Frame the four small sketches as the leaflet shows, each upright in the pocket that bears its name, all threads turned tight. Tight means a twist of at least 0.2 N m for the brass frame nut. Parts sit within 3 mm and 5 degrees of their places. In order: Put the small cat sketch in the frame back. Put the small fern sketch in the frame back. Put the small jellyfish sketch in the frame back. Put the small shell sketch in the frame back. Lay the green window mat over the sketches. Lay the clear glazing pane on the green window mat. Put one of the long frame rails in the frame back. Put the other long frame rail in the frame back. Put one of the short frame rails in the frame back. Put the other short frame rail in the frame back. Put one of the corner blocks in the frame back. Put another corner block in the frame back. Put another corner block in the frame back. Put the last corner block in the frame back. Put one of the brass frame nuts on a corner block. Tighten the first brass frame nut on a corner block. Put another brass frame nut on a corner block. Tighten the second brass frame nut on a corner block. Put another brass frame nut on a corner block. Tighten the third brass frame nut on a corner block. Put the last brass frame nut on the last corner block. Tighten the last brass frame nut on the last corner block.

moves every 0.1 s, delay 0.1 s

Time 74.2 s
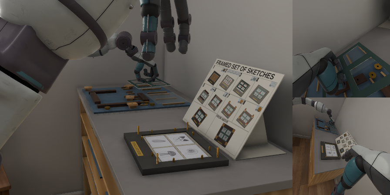C514 R507513391500600500537500593119t521486652i530630654m506630655e440544329 L500583657501600500404501471004t524461634i527429636m508446582e360538656

L494500437499501501500e499497500
L494500437e505495499
L494500437
L495500437
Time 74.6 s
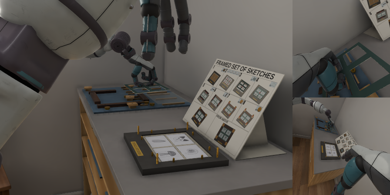C514 R507513391500600500537500593119t521486652i530630654m506630655e440544329 L497583630501600500404501472004t524461634i527429636m508446582e361536656

L496500436499501500500e516495498
L498500436e523490496
L501499437e531490494
L505499437e538490492
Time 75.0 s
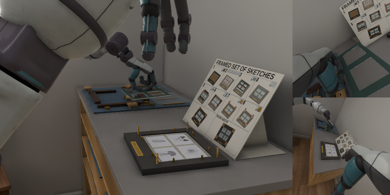C514 R507513391500600500537500593119t521486652i530630654m506630655e440544329 L496583602501600500404501473004t525461634i527429636m508446582e370533655

L511501437e545489489
L518500439e552489485
L527500443500501501500e557489481
L533500446500502501500e559491477
